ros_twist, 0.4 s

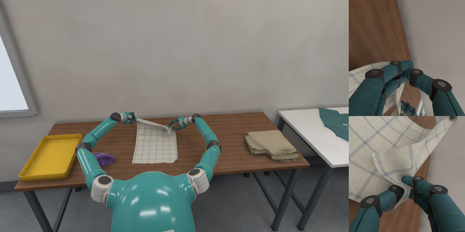R 767 -166 893, 42 76 -51, 47 30 83, 0, tips 0 -5 145, 12 0 146, -12 1 147. L 800 113 967, 74 -44 -50, 43 -26 87, 0, tips 0 1 143, 12 2 144, -12 0 146. Base. Camera -694 -25 1877, 85 -10 -52, -11 -99 0

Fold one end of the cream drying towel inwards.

right_twist: {linear: {x: 0.054, y: -0.004, z: -0.020}, angular: {x: 0.00, y: 0.00, z: 0.00}}
right_gripper: {position: 0.000}
right_thumb: {thumb_x: 0.000, thumb_y: 0.000, thumb_z: 0.000}
right_index: {index_x: 0.000, index_y: 0.000, index_z: 0.000}
right_middle: {middle_x: 0.000, middle_y: 0.000, middle_z: 0.000}
left_twist: {linear: {x: 0.077, y: -0.003, z: -0.043}, angular: {x: 0.00, y: 0.00, z: 0.00}}
left_gripper: {position: 0.000}
left_thumb: {thumb_x: 0.000, thumb_y: 0.000, thumb_z: 0.000}
left_index: {index_x: 0.000, index_y: 0.000, index_z: 0.000}
left_middle: {middle_x: 0.000, middle_y: 0.000, middle_z: 0.000}
cmd_vel: {linear: {x: 0.000, y: 0.000}, angular: {z: 0.000}}
